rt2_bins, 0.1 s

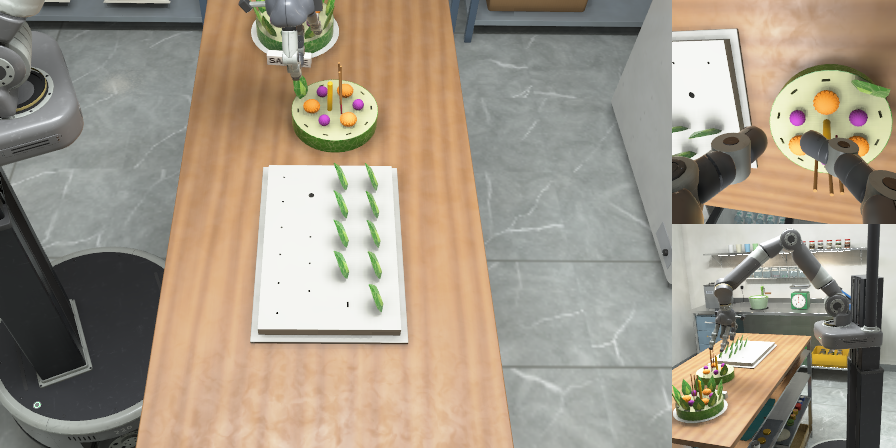R 616 -67 209, 0 -21 -98, 48 86 -19, 26, tips 0 -26 176, 30 123 159, 0 23 178, -30 125 157. Base. Camera 183 -1234 1293, 25 55 -80, 92 -40 1

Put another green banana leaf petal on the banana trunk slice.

0 126 118 129 130 130 98 211 128 128 128 128 128 128 128 128 128 128 128 128 128 128 128
